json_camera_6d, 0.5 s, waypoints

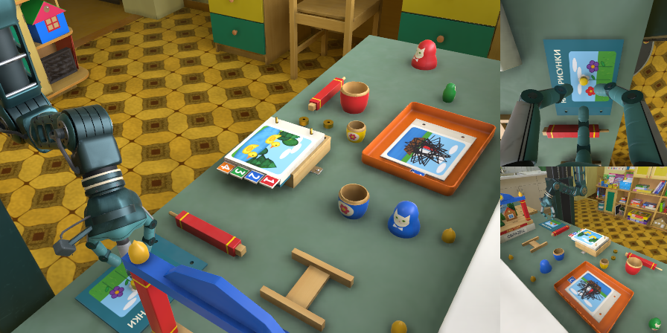R -204 161 782, 7 77 63, -39 -56 73, 40, tips 0 -28 152, 24 14 153, -25 14 153. Base. Camera 670, -7 -78 -63
{"arm": {"position": [-0.204, 0.161, 0.782], "rotation": [-0.916, 0.299, -0.267, -0.394, -0.560, 0.729], "gripper": 0.040, "thumb": [0.000, -0.028, 0.152], "index": [0.024, 0.014, 0.153], "middle": [-0.025, 0.014, 0.153]}, "base": [0.000, 0.000, 0.000]}

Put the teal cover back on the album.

{"arm": {"position": [-0.214, 0.170, 0.787], "rotation": [-0.918, 0.296, -0.265, -0.391, -0.556, 0.733], "gripper": 0.040, "thumb": [0.000, -0.028, 0.153], "index": [0.024, 0.014, 0.152], "middle": [-0.025, 0.015, 0.153]}, "base": [0.000, 0.000, -0.001]}
